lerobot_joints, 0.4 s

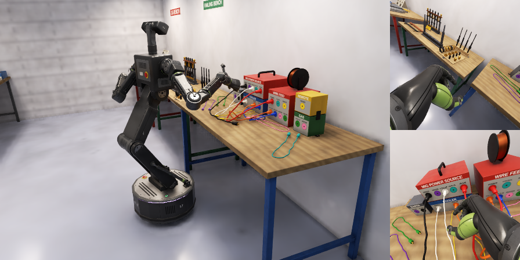R joints -15 54 25 122 63 -52 65, 458 -354 1023, 42 67 -61, 84 -54 -1, 18, tips 15 23 125, 15 70 126, 6 44 75, -10 40 67, -22 39 60. L joints -43 4 81 126 100 -77 11, 162 442 971, 55 -60 -58, -74 -67 0, 19, tips 15 -23 124, 15 -71 125, 6 -43 74, -10 -41 65, -21 -39 60. Torso joints 448. Base. Camera -955 -1851 1457, 54 77 -34, 81 -59 -5
{"right_j1.pos": -14.9, "right_j2.pos": 54.4, "right_j3.pos": 24.8, "right_j4.pos": 121.6, "right_j5.pos": 62.6, "right_j6.pos": -51.9, "right_j7.pos": 65.3, "right_grip.pos": 19, "right_thumb_x.pos": 15.3, "right_thumb_y.pos": 23.4, "right_thumb_z.pos": 124.6, "right_index_x.pos": 15.1, "right_index_y.pos": 69.8, "right_index_z.pos": 125.7, "right_middle_x.pos": 6.4, "right_middle_y.pos": 43.6, "right_middle_z.pos": 74.6, "right_ring_x.pos": -10.0, "right_ring_y.pos": 40.1, "right_ring_z.pos": 66.5, "right_little_x.pos": -21.6, "right_little_y.pos": 38.8, "right_little_z.pos": 59.9, "left_j1.pos": -43.1, "left_j2.pos": 3.8, "left_j3.pos": 81.0, "left_j4.pos": 125.8, "left_j5.pos": 99.8, "left_j6.pos": -76.5, "left_j7.pos": 11.0, "left_grip.pos": 19, "left_thumb_x.pos": 15.0, "left_thumb_y.pos": -23.3, "left_thumb_z.pos": 124.1, "left_index_x.pos": 15.0, "left_index_y.pos": -70.7, "left_index_z.pos": 125.2, "left_middle_x.pos": 6.3, "left_middle_y.pos": -43.0, "left_middle_z.pos": 73.8, "left_ring_x.pos": -9.8, "left_ring_y.pos": -40.7, "left_ring_z.pos": 65.5, "left_little_x.pos": -21.4, "left_little_y.pos": -39.1, "left_little_z.pos": 59.6, "t1.pos": 448.4, "forward.pos": 0.0, "left.pos": 0.0, "turn_left.pos": 0.0}

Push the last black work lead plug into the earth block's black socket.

{"right_j1.pos": -14.8, "right_j2.pos": 54.4, "right_j3.pos": 24.7, "right_j4.pos": 121.6, "right_j5.pos": 62.6, "right_j6.pos": -51.9, "right_j7.pos": 65.3, "right_grip.pos": 19, "right_thumb_x.pos": 15.4, "right_thumb_y.pos": 23.1, "right_thumb_z.pos": 124.6, "right_index_x.pos": 14.9, "right_index_y.pos": 70.1, "right_index_z.pos": 125.7, "right_middle_x.pos": 6.1, "right_middle_y.pos": 43.7, "right_middle_z.pos": 74.2, "right_ring_x.pos": -10.3, "right_ring_y.pos": 40.5, "right_ring_z.pos": 66.1, "right_little_x.pos": -21.1, "right_little_y.pos": 38.9, "right_little_z.pos": 59.2, "left_j1.pos": -43.1, "left_j2.pos": 3.8, "left_j3.pos": 81.0, "left_j4.pos": 125.8, "left_j5.pos": 99.8, "left_j6.pos": -76.5, "left_j7.pos": 11.0, "left_grip.pos": 19, "left_thumb_x.pos": 14.4, "left_thumb_y.pos": -23.1, "left_thumb_z.pos": 124.1, "left_index_x.pos": 14.7, "left_index_y.pos": -70.9, "left_index_z.pos": 125.2, "left_middle_x.pos": 6.2, "left_middle_y.pos": -43.1, "left_middle_z.pos": 73.5, "left_ring_x.pos": -9.8, "left_ring_y.pos": -40.7, "left_ring_z.pos": 64.8, "left_little_x.pos": -21.2, "left_little_y.pos": -39.1, "left_little_z.pos": 59.6, "t1.pos": 448.4, "forward.pos": 0.3, "left.pos": -113.9, "turn_left.pos": -5.1}
